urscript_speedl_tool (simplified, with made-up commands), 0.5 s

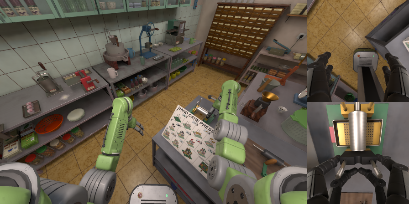R 458 629 477, 0 100 0, 73 0 68, 81, tips 18 -47 146, 18 49 147, -18 8 145, -18 -8 145. L -145 613 322, 0 100 0, 100 0 -1, 126, tips 18 74 147, 18 -74 147, -18 -74 147, -18 74 147. Base. Camera 747, 0 72 69, 100 0 0

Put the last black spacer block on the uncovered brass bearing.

right: speedl(in_tool([0.000, 0.000, -0.068, 0.00, 0.00, 0.00]), a=5)
right: rq_move(21)
right: set_thumb([0.000, -0.032, 0.000])
right: set_index([0.000, 0.035, 0.000])
right: set_middle([0.000, 0.090, 0.004])
right: set_ring([0.000, -0.090, 0.004])
left: speedl(in_tool([0.000, 0.000, 0.000, 0.00, 0.00, 0.00]), a=5)
left: rq_move(0)
left: set_thumb([0.000, 0.000, 0.000])
left: set_index([0.000, 0.000, 0.000])
left: set_middle([0.000, 0.000, 0.000])
left: set_ring([0.000, 0.000, 0.000])
set_base([0.000, 0.000, 0.000])
